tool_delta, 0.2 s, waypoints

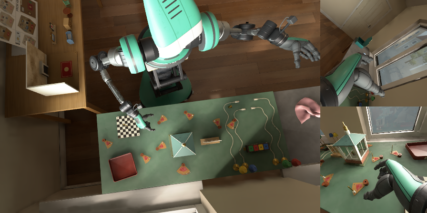R -53 1208 111, 71 70 8, 11 0 -99, 58, tips 15 -3 124, 15 96 125, 6 44 75, -10 40 66, -22 39 59. L 635 731 332, 38 7 -92, -92 -12 -38, 96, tips 15 12 123, 21 -106 124, 4 -106 125, -13 -107 122, -28 -104 102. Base. Camera 2022, 0 98 18, 100 0 0

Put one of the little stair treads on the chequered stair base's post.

R488500511500500500484t500512500i500487500m500500500l500500500 L500500500 B500500500
